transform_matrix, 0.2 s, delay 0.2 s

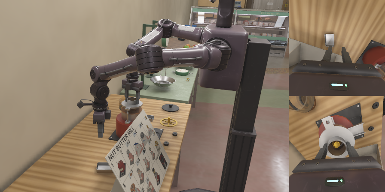R 494 -2 215, -1 1 -100, -96 26 1, 59. L 542 319 173, 0 0 -100, 25 -97 0, 30. Base. Camera 98 1282 780, 23 -90 -37, -97 -26 3
right matrix: -0.262 -0.965 -0.006 0.494 -0.965 0.262 0.007 -0.002 -0.005 0.008 -1.000 0.215; gripper: 0.059
left matrix: 0.967 0.253 -0.002 0.542 0.253 -0.967 -0.003 0.319 -0.003 0.002 -1.000 0.173; gripper: 0.030
base: 0.000 0.000 0.000

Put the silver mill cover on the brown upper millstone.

right matrix: -0.262 -0.965 0.001 0.494 -0.965 0.262 0.004 -0.002 -0.005 0.000 -1.000 0.204; gripper: 0.049
left matrix: 0.967 0.253 -0.002 0.542 0.253 -0.967 -0.003 0.319 -0.002 0.002 -1.000 0.173
